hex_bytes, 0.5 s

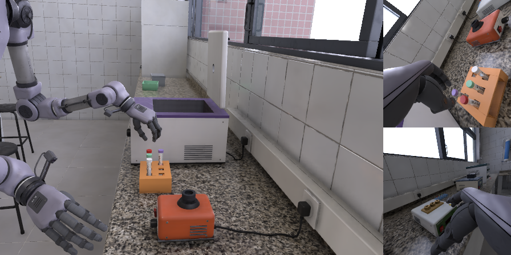R -193 401 581, 76 63 17, 43 -28 -86, 96, tips 15 -12 123, 26 105 124, 5 106 125, -16 106 122, -40 102 103. L -145 397 1146, 27 94 19, -90 17 40, 27, tips 15 -26 124, 22 -68 126, 5 -67 125, -11 -40 67, -27 -38 60. Base. Camera 1391, 1 29 96, 100 -4 0

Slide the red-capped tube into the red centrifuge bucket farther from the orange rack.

8008008008008008000008008008008008008008008008008008008008008008008298298617DA7E08BEB8C800800800800800800800800800800800800800800800800800800
